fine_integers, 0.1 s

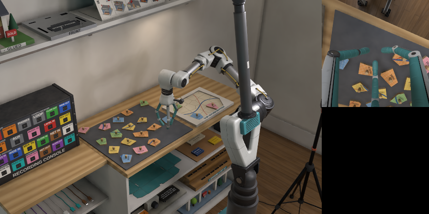R 460 112 77, 0 -1 -100, 17 98 -1, 34, tips 0 -23 199, 20 12 199, -21 11 199. Base. Camera -781 1449 1332, 59 -61 -53, -72 -69 0
46030,11188,7745,-2721,-31270,161,3360,0,-2306,19931,1988,1173,19934,-2053,1135,19945,0,0,0

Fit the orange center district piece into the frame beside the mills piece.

45997,18654,7204,-2723,-31308,28,3356,0,-2312,19928,2016,1118,19926,-2067,1104,19938,1,0,1
